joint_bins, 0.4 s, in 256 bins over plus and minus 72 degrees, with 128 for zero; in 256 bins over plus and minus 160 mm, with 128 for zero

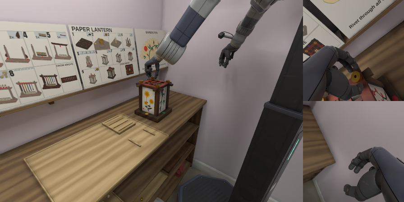R joints -97 76 139 132 -24 -33 -30, 303 -198 328, 0 0 -100, 83 -56 0, 34, tips 15 23 125, 24 71 126, 6 71 125, -10 40 67, -21 39 60. L joints 32 34 -71 73 1 -64 59, 568 157 235, 0 -1 -100, -95 -30 1, 34, tips 15 -22 125, 23 -71 126, 6 -71 125, -10 -40 66, -21 -39 59. Torso joints 836. Base. Camera -256 693 498, 76 -49 -41, -53 -85 3

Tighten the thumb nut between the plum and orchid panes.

128 128 128 128 128 128 128 90 128 128 128 128 128 128 128 128 128 128 128 128 128 128 128 85 142 155 93 124 86 202 89 128 128 128 128 128 128 128 128 128 128 128 128 128 128 128 128 128 128 128
